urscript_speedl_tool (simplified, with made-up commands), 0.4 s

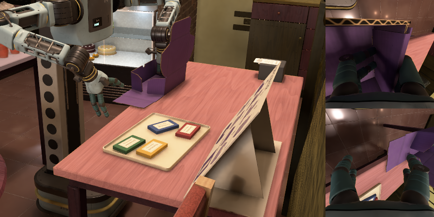R -176 542 1359, 42 79 46, 34 -60 72, 112, tips 18 -67 131, 19 66 131, -19 66 131, -19 -66 131. L 44 563 1760, 19 89 41, 38 -45 81, 3, tips 19 6 129, 19 -13 125, -19 -13 125, -19 6 129. Base. Camera 1366, 1 39 92, 100 -3 0

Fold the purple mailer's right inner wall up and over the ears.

right: speedl(in_tool([0.017, -0.067, 0.085, -0.02, 0.00, 0.01]), a=5)
right: rq_move(0)
right: set_thumb([0.000, 0.000, 0.000])
right: set_index([0.000, 0.000, 0.000])
right: set_middle([0.000, 0.000, 0.000])
right: set_ring([0.000, 0.000, 0.000])
left: speedl(in_tool([0.000, 0.000, 0.000, 0.00, 0.00, 0.00]), a=5)
left: rq_move(255)
left: set_thumb([0.000, 0.000, 0.000])
left: set_index([0.000, 0.000, 0.000])
left: set_middle([0.000, 0.000, 0.000])
left: set_ring([0.000, 0.000, 0.000])
set_base([0.000, 0.000, 0.000])
